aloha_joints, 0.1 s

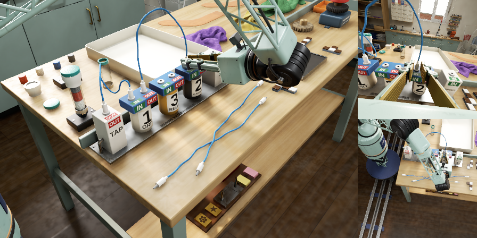R joints 34 59 84 53 96 30, 775 -178 157, -1 96 -29, 100 1 0, 23. Torso joints 102. Camera 98 -810 641, 55 57 -61, 69 -72 -5
[0.591, 1.036, 1.459, 0.918, 1.667, 0.527, 0.13, 0.102]

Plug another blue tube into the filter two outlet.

[0.596, 1.047, 1.372, 0.858, 1.695, 0.511, 0.13, 0.102]
